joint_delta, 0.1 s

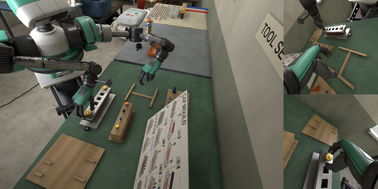R joints 122 3 -114 98 97 -100 156, 426 0 92, 0 -1 -100, 37 -93 1, 38, tips 14 20 124, 24 74 125, 6 73 125, -10 41 60, -21 39 55. L joints 60 77 -40 92 118 -94 -74, 436 366 135, -1 0 -100, 0 100 0, 63, tips 15 -8 125, 23 -85 126, 6 -86 126, -10 -40 66, -21 -39 59. Torso joints 233. Base. Camera 968 -104 702, -56 46 -70, 60 80 4

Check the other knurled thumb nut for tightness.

R513498498501511503497501t500500500i500499500m500500500r500500504l500500502 L502501501501501499501499t500500500i501499500m500500500r500500499l500500500 T499 B500500500
